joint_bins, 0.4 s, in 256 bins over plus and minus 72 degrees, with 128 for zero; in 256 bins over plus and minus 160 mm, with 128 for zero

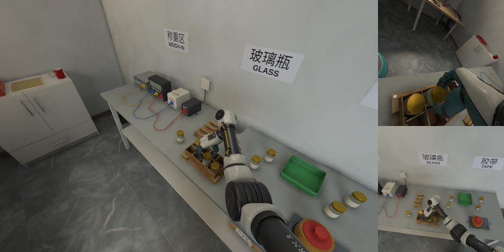R joints 50 -9 55 32 -99 -81, 579 -46 102, 1 1 -100, -6 100 1, 37, tips 15 19 124, 24 71 125, 6 70 126, -10 42 56, -22 41 51. Torso joints 374. Base. Camera 89 4 705, 76 6 -65, 7 -100 0

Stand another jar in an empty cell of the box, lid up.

128 128 121 128 134 124 60 128 128 128 128 128 128 128 128 128 128 128 128 128 128 128 128 128 128 128
